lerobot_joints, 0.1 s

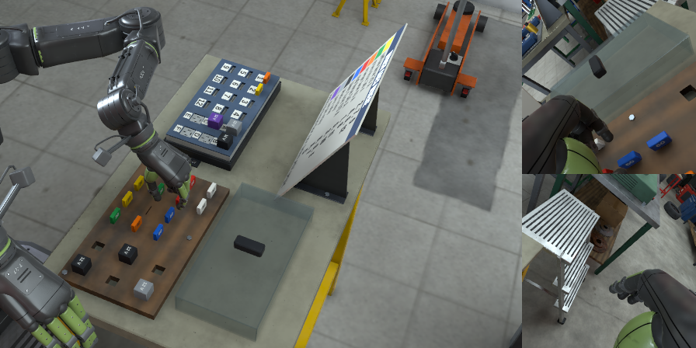R joints 114 36 -73 63 -104 94 -155, 598 -274 282, 0 0 -100, 100 0 0, 96, tips 15 -12 123, 21 106 124, 4 106 125, -13 107 122, -28 104 102. L joints 98 43 -86 111 63 -85 72, 514 150 59, 0 1 -100, -100 -7 0, 20, tips 15 -22 124, 15 -72 125, 6 -43 74, -10 -40 66, -21 -39 60. Torso joints 245. Camera 1019 -614 1138, -26 63 -73, 89 45 7
{"right_j1.pos": 114.1, "right_j2.pos": 36.4, "right_j3.pos": -72.6, "right_j4.pos": 63.1, "right_j5.pos": -103.6, "right_j6.pos": 93.8, "right_j7.pos": -155.4, "right_grip.pos": 100, "right_thumb_x.pos": 15.0, "right_thumb_y.pos": -12.1, "right_thumb_z.pos": 123.1, "right_index_x.pos": 21.1, "right_index_y.pos": 105.6, "right_index_z.pos": 124.2, "right_middle_x.pos": 4.0, "right_middle_y.pos": 106.3, "right_middle_z.pos": 125.3, "right_ring_x.pos": -12.5, "right_ring_y.pos": 106.7, "right_ring_z.pos": 121.6, "right_little_x.pos": -28.1, "right_little_y.pos": 104.4, "right_little_z.pos": 102.2, "left_j1.pos": 97.7, "left_j2.pos": 43.1, "left_j3.pos": -86.5, "left_j4.pos": 111.1, "left_j5.pos": 63.2, "left_j6.pos": -85.0, "left_j7.pos": 72.5, "left_grip.pos": 21, "left_thumb_x.pos": 15.3, "left_thumb_y.pos": -21.9, "left_thumb_z.pos": 124.0, "left_index_x.pos": 14.9, "left_index_y.pos": -71.7, "left_index_z.pos": 125.5, "left_middle_x.pos": 6.2, "left_middle_y.pos": -43.0, "left_middle_z.pos": 73.9, "left_ring_x.pos": -10.1, "left_ring_y.pos": -40.3, "left_ring_z.pos": 66.0, "left_little_x.pos": -21.1, "left_little_y.pos": -39.3, "left_little_z.pos": 59.6, "t1.pos": 245.4}

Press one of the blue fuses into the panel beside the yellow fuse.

{"right_j1.pos": 114.2, "right_j2.pos": 36.4, "right_j3.pos": -72.6, "right_j4.pos": 63.1, "right_j5.pos": -103.6, "right_j6.pos": 93.9, "right_j7.pos": -155.4, "right_grip.pos": 100, "right_thumb_x.pos": 14.9, "right_thumb_y.pos": -12.0, "right_thumb_z.pos": 123.1, "right_index_x.pos": 21.1, "right_index_y.pos": 105.6, "right_index_z.pos": 124.3, "right_middle_x.pos": 3.9, "right_middle_y.pos": 106.3, "right_middle_z.pos": 125.3, "right_ring_x.pos": -12.6, "right_ring_y.pos": 106.7, "right_ring_z.pos": 121.6, "right_little_x.pos": -28.2, "right_little_y.pos": 104.3, "right_little_z.pos": 102.2, "left_j1.pos": 96.6, "left_j2.pos": 43.2, "left_j3.pos": -86.9, "left_j4.pos": 111.7, "left_j5.pos": 61.9, "left_j6.pos": -84.3, "left_j7.pos": 73.2, "left_grip.pos": 21, "left_thumb_x.pos": 15.6, "left_thumb_y.pos": -21.2, "left_thumb_z.pos": 123.9, "left_index_x.pos": 14.9, "left_index_y.pos": -71.7, "left_index_z.pos": 125.3, "left_middle_x.pos": 5.8, "left_middle_y.pos": -43.4, "left_middle_z.pos": 73.3, "left_ring_x.pos": -10.1, "left_ring_y.pos": -40.2, "left_ring_z.pos": 65.8, "left_little_x.pos": -20.7, "left_little_y.pos": -39.4, "left_little_z.pos": 59.6, "t1.pos": 245.4}
